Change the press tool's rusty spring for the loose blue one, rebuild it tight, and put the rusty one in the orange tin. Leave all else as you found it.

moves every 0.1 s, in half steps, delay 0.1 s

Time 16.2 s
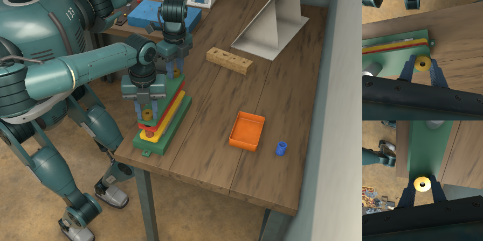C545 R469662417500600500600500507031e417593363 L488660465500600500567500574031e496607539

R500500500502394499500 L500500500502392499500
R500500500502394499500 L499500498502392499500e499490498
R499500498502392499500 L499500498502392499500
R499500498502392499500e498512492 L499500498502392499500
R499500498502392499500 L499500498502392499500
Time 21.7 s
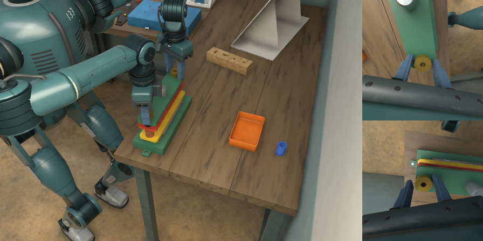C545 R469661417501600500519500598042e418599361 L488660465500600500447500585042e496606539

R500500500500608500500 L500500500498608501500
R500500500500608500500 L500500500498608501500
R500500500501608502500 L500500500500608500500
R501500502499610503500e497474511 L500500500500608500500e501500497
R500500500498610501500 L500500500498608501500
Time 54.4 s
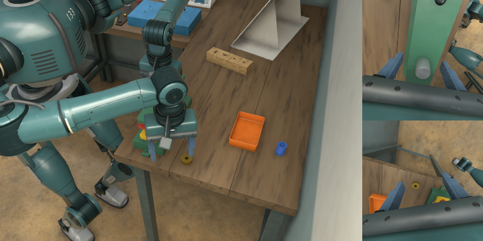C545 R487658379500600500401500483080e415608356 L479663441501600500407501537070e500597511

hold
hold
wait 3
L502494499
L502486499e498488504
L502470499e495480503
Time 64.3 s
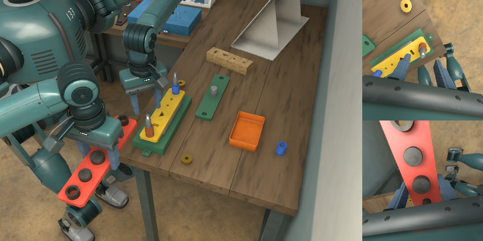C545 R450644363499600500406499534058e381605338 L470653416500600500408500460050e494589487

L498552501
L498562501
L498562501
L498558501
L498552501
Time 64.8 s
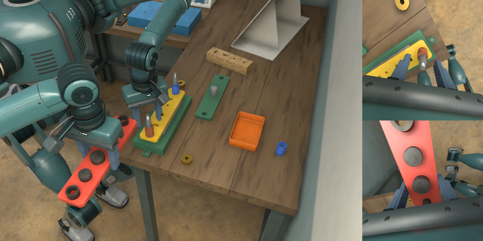C545 R450644363499600500406499534058e381605338 L470667416500600500408500460050e496596484

L498536501
L499520503
hold
hold
L500500500
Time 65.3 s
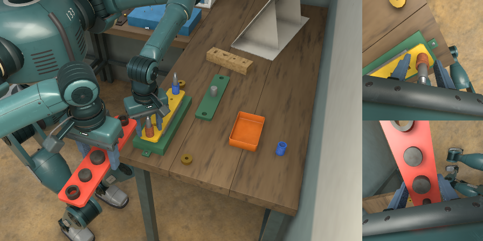C545 R450644363499600501406499534058e381605338 L470674416500600500408500460050e497599483

L500500500500498500466
hold
hold
hold
hold
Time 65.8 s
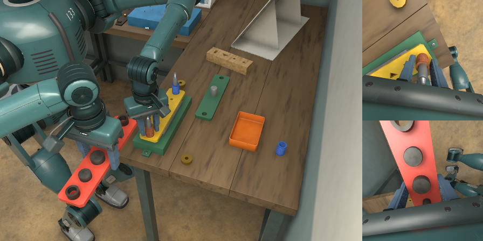C545 R450644363499600501406499534058e381605338 L470674416500600500409500459025e497599483

hold
hold
hold
L498486501e496486500
L498470501
L500444500
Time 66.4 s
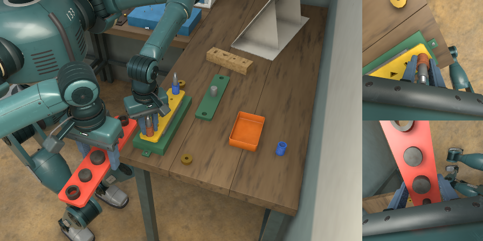C545 R450644363499600501406499534058e381605338 L469672416500600500409500459024e496597484

L501426502
L501416502
L503418501
L523430503500498500500
L546452507500494500500
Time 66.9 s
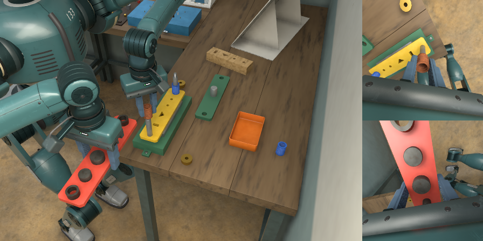C545 R450644363500600501406499534058e381605338 L471652417500600500409500459024e494589488

L581488515500490500500
L606518518502490499500
L622538521502488499500
L622544521499488498500
L622546521499488498500e513530518
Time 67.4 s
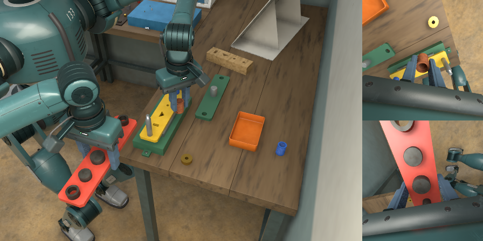C545 R450644363499600501406499534058e381605338 L498656421499600500413499450024e499595495

L622546521499488498500
L623544520499488498500
L622546521501488497500
L621546519501488497500
L613542519499490498500
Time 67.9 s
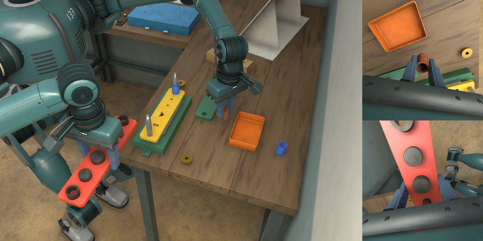C545 R450644363499600500406499534058e381605338 L530668426499600501419500441024e501605494

L587532514499492498500
L556520509
L527508503501498497500
L512502500
hold
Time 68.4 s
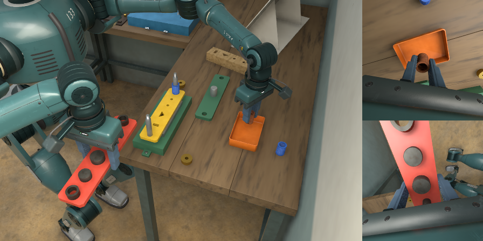C545 R450644363499600500406499534058e381605338 L544673428500600500422500437024e500611488

L500500500
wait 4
L498498501
hold
hold
hold
L498512501
L499526503
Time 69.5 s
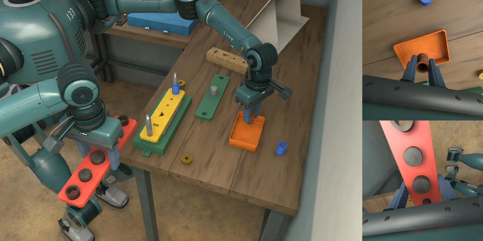C545 R450644363499600501406499534058e381605338 L544674428500600500422500437024e500611488

L499546503
L499556503
L498550501
L500530500499500498520
L500514500
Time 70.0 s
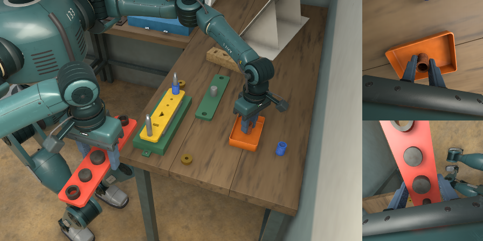C545 R450644363499600501406499534058e381605338 L544686428500600500422500437028e500617487

hold
hold
hold
hold
L498486501
L500474500
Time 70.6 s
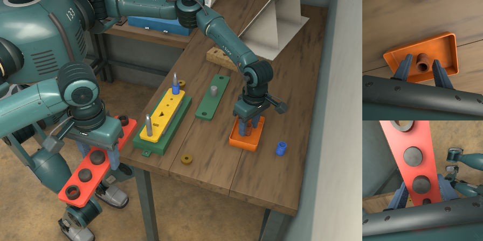C545 R450644363499600501406499534058e381605338 L544686428500600500422500437044e501617487

L502456496494500497500
L509448492489500493516
L519452484483500487500
L528466476478500483500
L537480469474500480500
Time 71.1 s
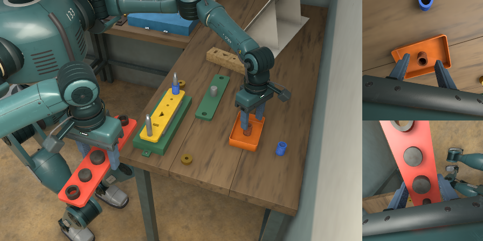C545 R450644363499600501406499534058e381605338 L547676425507599491422500437060e501611493

L543488463473500479500
L546494459473500479500
L550496459473500479500
L552500458475500478500
L548502460476500479500
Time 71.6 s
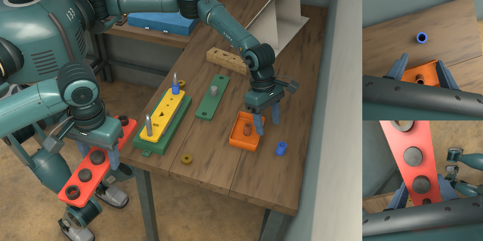C545 R450644363499600500406499534058e381605338 L559673415525592468422500437060e502615493

L536502467482500485500
L523500480488500491500
L513500490492500495500
L505500497495500496500
hold
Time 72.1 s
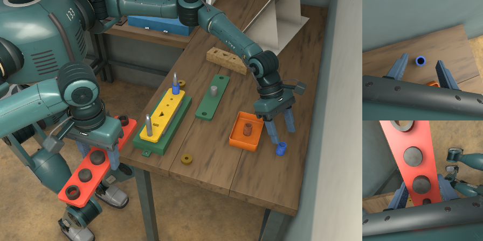C545 R450644363499600500406499534058e381605338 L566674409533584458422499437060e501618491

hold
hold
hold
L501506502
L502516499
L502532496
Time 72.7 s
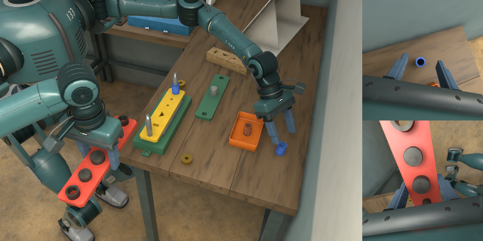C545 R450644363499600501406499534058e381605338 L566675409534584457422500437060e501619490

L502544496
L503550498
L502544499
L500530500
L500518500
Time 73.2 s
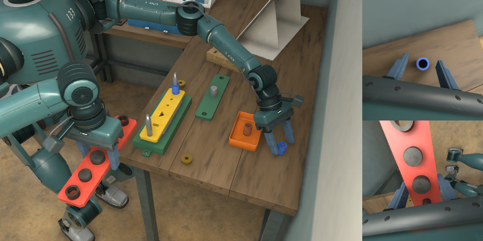C545 R450644363499600501406499534058e381605338 L567686408534584457422500437060e500625487

L500506500
hold
hold
L500498500500500500460
L500500500500500500460
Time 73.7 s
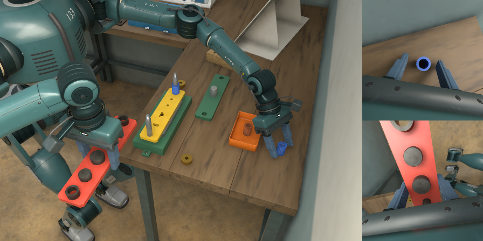C545 R450644363499600501406499534058e381605338 L567687408534584457422500437060e500626487

L498500501500500500460
hold
hold
hold
hold
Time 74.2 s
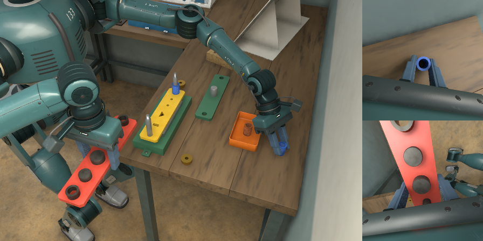C545 R450644363499600501406499534058e381605338 L567688408534584457422500437025e500626487

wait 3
L498486501
L491470501500502500500e507474508
L472446503500508500500
L446432504500512500500
L418434507500516500500
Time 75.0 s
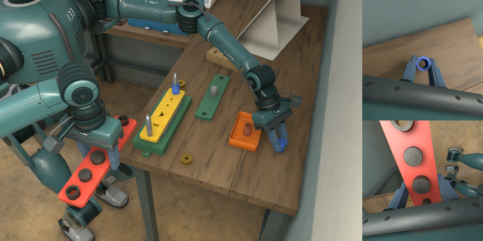C545 R450644363499600501406499534058e381605338 L563680408533584456420500440024e502618493

L396446506501518502500
L384456508501518502500
L380460509501518502500
L380464509499518503500
L380464509499518503500
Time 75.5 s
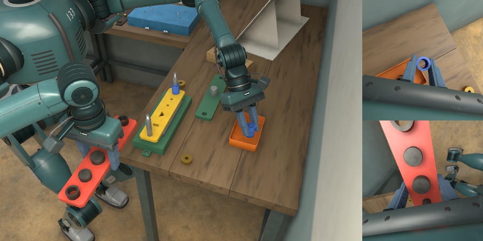C545 R450644363499600501406499534058e381605338 L536667410526584452412500453024e502606508

L380466509501518502500e492466530
L379464507500518500500e492466521
L379464507500518500500e493472516
L380464509501518502500e493472511
L380464509501518502500e492472502
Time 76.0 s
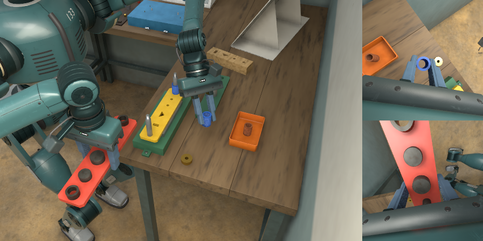C545 R450644363499600501406499534058e381605338 L505658412518584448406500467024e500598514

L380466509501518502500e492472495
L380466509500518500500e491470489
L388466508500516500500e491468485
L415476506500512500500
L446484504499508503500
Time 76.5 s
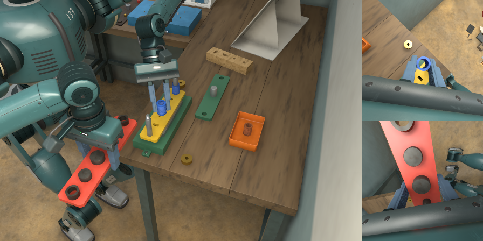C545 R450644363499600501406499534058e381605338 L475650414510584446402501482024e498591511

L473492502
L488494500500502500500
L496498500
hold
hold
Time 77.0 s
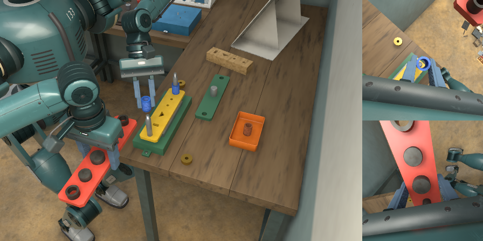C545 R450644363499600501406499534058e381605338 L470649415509584446401500484024e498590510

hold
L499506503
L499512503
L499522503
L500530504
L499534503
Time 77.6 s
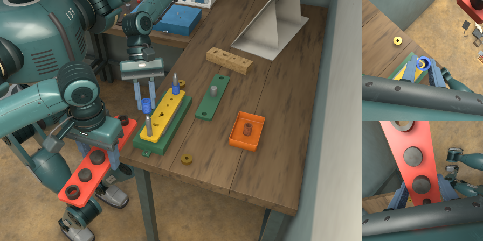C545 R450644363499600501406499534058e381605338 L470652415509584446401500484024e499592510

L499534503
L498536501e506512494
L498540501
L499544503
L498548504
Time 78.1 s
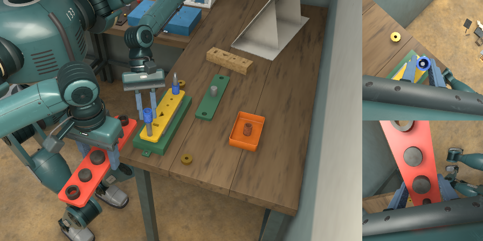C545 R450644363499600501406499534058e381605338 L470662415509584446401500484024e500597508

L499550503
L498548501
L498536501
L498522501e502508492
L499510503
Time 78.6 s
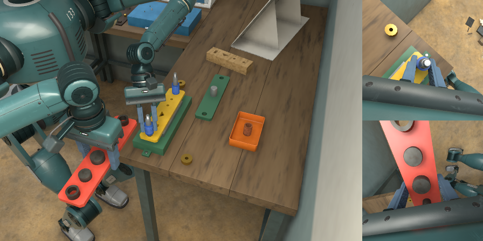C545 R450644363499600501406499534058e381605338 L470674415509584446401500484024e502604505

hold
hold
hold
L498500501500500500522
hold
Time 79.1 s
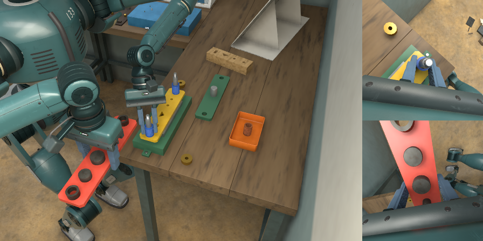C545 R450644363499600501406499534058e381604338 L470675415509584446401500484027e502604505

hold
hold
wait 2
L501496502
L501486502
L500470500
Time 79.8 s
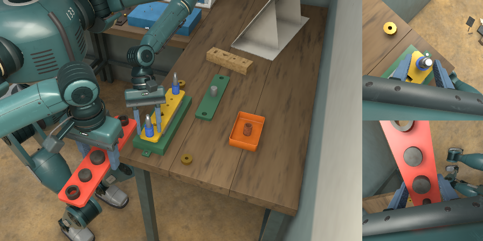C545 R450644363499600501406499534058e381604338 L470674415509584446401500484046e502603505

L500448500
L500430500
R503490510 L501420502e486450520
R506490522 L503422505503502501534e485450525
R514490543 L517438520505506501500
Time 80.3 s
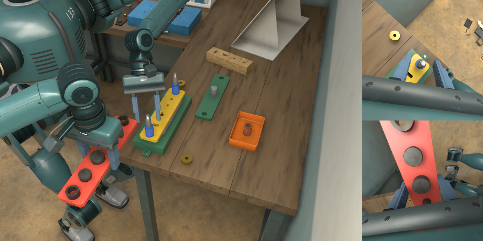C545 R451644364499600501406499535058e382604338 L470658415509584446401500484046e499593510

R521490562 L531460537511510503500
R529490580 L550486557515514502500
R532490590 L560504569517518501500
R533490595 L565516578519518500500
R533488595 L568518580521518499500
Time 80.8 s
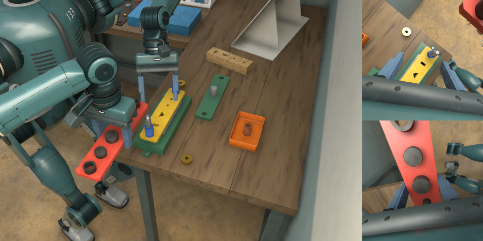C545 R457643383500600500406500535058e396602344 L481652428501590456400499496080e498596527

R532488593499500498500 L568518580521518499500e489520556
R533490595 L570520582520518498500e486516548
R533490595 L571520581520518498500
R533490595500498500500 L571520581520518498500
R532490593 L569522580520518498500
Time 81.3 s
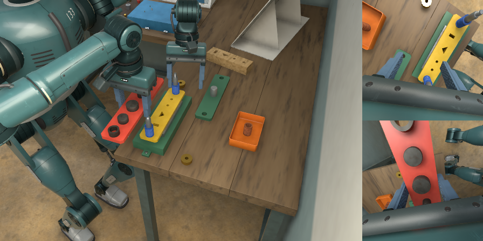C545 R466643407500600500406500535058e414599357 L500658449496596473401499512080e495602539

R533490595 L567524579520518495500
R533490595 L562530573519518493500
R531494591 L557536564519518493500e496504509
R527506581 L546548554519518493500
R524518567 L536554541518516494500
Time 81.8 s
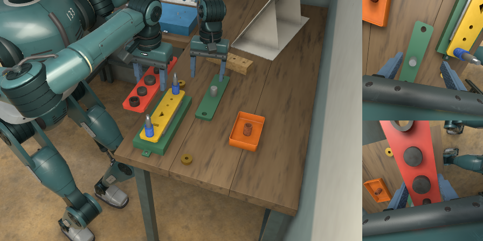C545 R475643432500600500406500534058e428597376 L516666468497599490404500528080e493605543

R517534544 L521550527514512496500
R511544526 L510534513510508497500
R503548510 L502518503505504497500
R501542502e504516500 L501508502
R499528498e501508497
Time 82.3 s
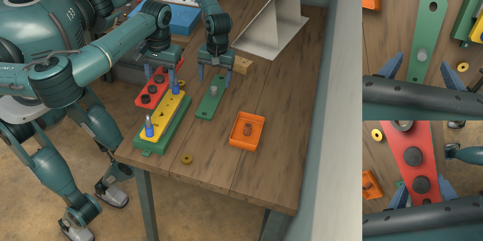C545 R478655441500600500406500534058e432603381 L521675473500600500407500536080e495607542

R499512498e502506499
R498500501e500500500
hold
R499492498498502501500
R499492498
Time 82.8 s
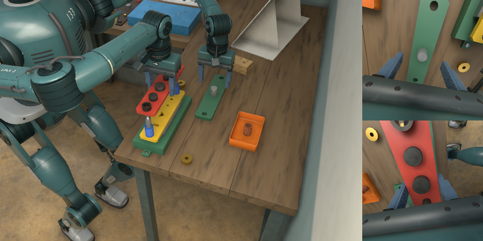C545 R478659441500600500406500534058e432604381 L521676473500600500407500536080e494607542

hold
hold
hold
R500496500 L500508500
R500502500 L500518500
R500510500502498499500 L498536501
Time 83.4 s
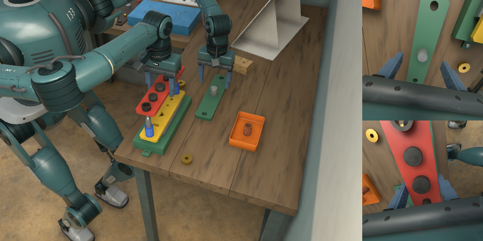C545 R478660441500600500406500534058e432604381 L521677473500600500407500536080e495607541

R500514500 L500548500502502499500
R499516498 L500552500
R500514500 L500548500
R498514501 L498536501
R498514501 L498520501499500498466
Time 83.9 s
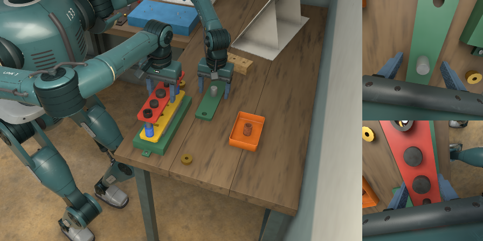C545 R478666441500600500406500534058e432608380 L521689473500600501407500536080e496611539

R499516498 L500508500
R500516500
R500514500
R500514500
R500510500
